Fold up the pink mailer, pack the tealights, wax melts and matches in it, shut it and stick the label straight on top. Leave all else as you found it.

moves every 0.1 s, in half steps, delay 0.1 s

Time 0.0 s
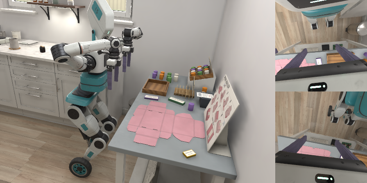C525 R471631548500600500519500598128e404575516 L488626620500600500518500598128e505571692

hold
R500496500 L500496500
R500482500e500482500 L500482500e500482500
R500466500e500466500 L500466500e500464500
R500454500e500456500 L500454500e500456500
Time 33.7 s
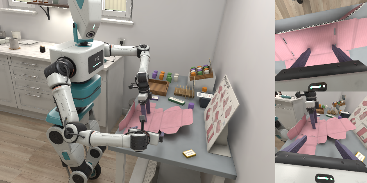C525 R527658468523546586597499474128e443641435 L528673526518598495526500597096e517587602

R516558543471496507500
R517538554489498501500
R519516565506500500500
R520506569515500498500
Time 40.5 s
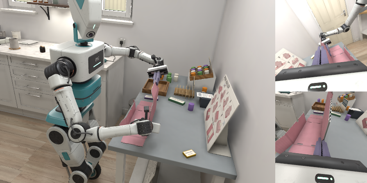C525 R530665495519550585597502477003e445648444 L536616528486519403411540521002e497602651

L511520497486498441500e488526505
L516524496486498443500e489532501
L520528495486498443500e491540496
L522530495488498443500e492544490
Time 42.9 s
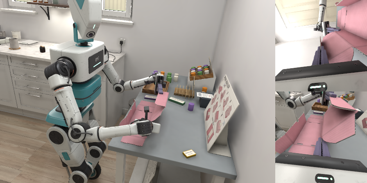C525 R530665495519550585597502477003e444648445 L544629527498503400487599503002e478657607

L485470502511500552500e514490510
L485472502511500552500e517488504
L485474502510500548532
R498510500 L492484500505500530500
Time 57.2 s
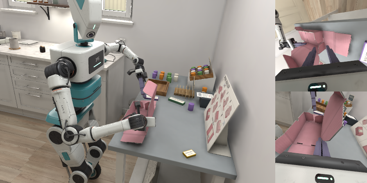C525 R527659495529550582596482477003e437650443 L522652558518563424528570565048e470596672

R498498500499500496500 L489512454500500498500e536518480
R500500500500500498500 L492516459513498497500e546522473
L494516466524494494500e557522461
L500516475535490492500e569524449
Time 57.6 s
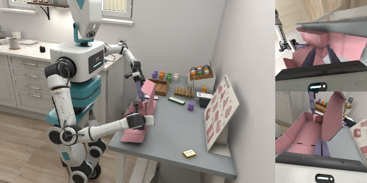C525 R527658495530549582595478478003e436651442 L519654548520563425531568566048e478601667

L504516483542488490500
L505516489542488488500
L505518495542488490500
L504520499544488490500
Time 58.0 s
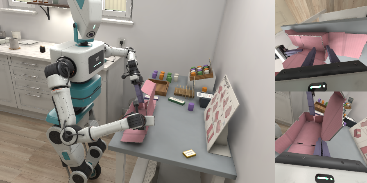C525 R527658496530549582595478478003e436650442 L519657543530580448529544585048e494606653

L506520501544488489500
L505518503544488489500
L504514507542490490460
L503506511526494494500
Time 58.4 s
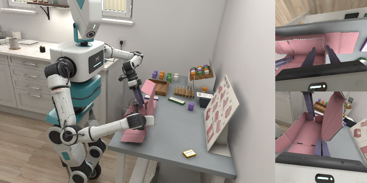C525 R527658496530549582595478478003e436651442 L520662543541590483522508597048e511607625

L503502513
L503500513
L503500511
hold
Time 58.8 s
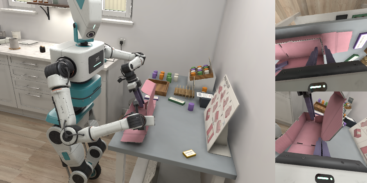C525 R527658496530549582595478478003e436650443 L521662546543590491521500598018e511607625

R500502500502500500500 L501502502501500502500
R506514500503500511500 L504508499503500513500
R513528497506500524500e532494510 L509512498506500524500
R514534495507500529500 L511514499507500531500
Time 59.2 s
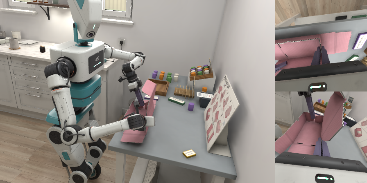C525 R527660495528549582596482478003e437650443 L521663547539592492521500598007e511606626

R511532497508500527500 L509514496507500529500
R506518500504500517500 L505514497504500517500
R502510500 L500514498
R500510500498502500500 L500516502
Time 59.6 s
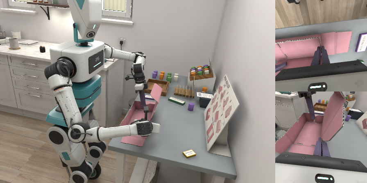C525 R530665495518549585598502478003e445648445 L523666546521598496521500598007e512606624

L500514500
L502514500
L502514500
L500516500
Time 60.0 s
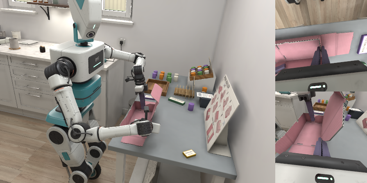C525 R530665495518549585597502478003e444648444 L523669546521598496521500598007e511607624

L500514500
L500508498
hold
hold
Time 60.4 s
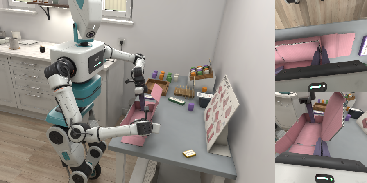C525 R530665495518549585597502478003e444648444 L523672546521598496521500598007e511609624

L502500500
hold
hold
R500500500500500500500
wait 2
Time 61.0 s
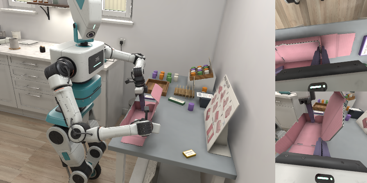C525 R530665495518550585597503477003e445648444 L523672546520598496521500598007e511609624

hold
R500502500500500498538 L498504500500498500500
R500500494 L496508499500496500500
R494490459494498499500
R485478422490498498500
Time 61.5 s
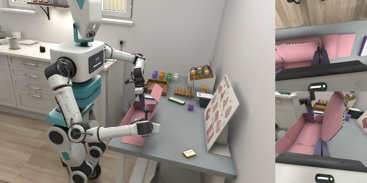C525 R530665494518549585597503478011e444648444 L523672546521598496519500598007e511609624

R476466407492502498500
R467460417496508499500
R451454450503524497500e419514471
R434452485512538495500e375538489
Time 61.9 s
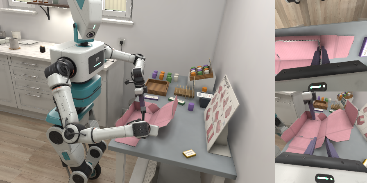C525 R525658476521554582597500475041e440643435 L523673546521598496519500598007e511609624

R433454520516542494500e363546511
R446460548518538492500e382544532
R478478577516524494500e437538546
R509494595512508495460e490532547
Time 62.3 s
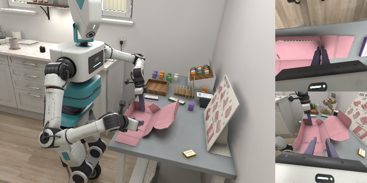C525 R512648479547545576585499448041e413651436 L522673546520598496519500598007e511609624

R526502601510500494500e519530546
R528504602507500496500e525528548 L500502500
R528502602507500496500e526526552
R530502601508500494500e529524555
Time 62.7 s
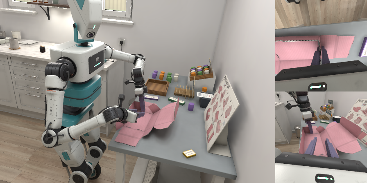C525 R515648500551537577583500445028e414658446 L523673546521598496519500598007e511609624

R535504598507500496500e533522556
R539506597507500496500e537520559
R542506595507500496500e536516561
R542506595507500496500e535512565
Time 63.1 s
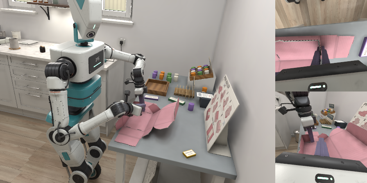C525 R523649522553531579583500445000e421663458 L523673546521598496519500598007e511609624

R544504596508500494500
R541504589505502495500
R525504556503502497500
hold
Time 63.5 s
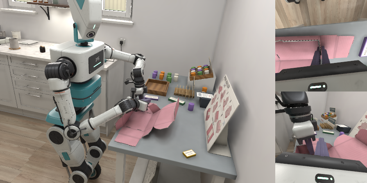C525 R532650543554525581583500445000e429664472 L523673546521598496519500598007e511609624

R500502500500500500500
hold
hold
hold
